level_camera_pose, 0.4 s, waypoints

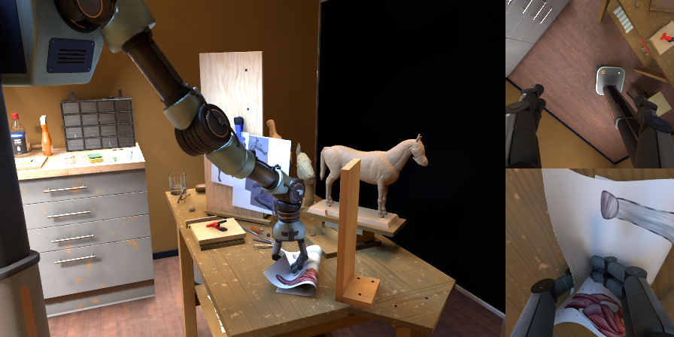R 100 558 1013, 4 100 0, 100 -4 3, 0, tips 0 -8 143, 12 9 145, -12 7 144. L -687 -23 1293, 0 100 0, 90 0 -43, 126, tips 0 75 145, 12 -74 147, -12 -74 147. Camera 1353, 0 25 97, 100 1 0
R525640503504600500600496503000t500500500i500500500m500500500 L328494573500600500590500457126t500500500i500500500m500500500

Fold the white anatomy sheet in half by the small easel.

R526640503502600500600498503035t500480503i500517503m500518502
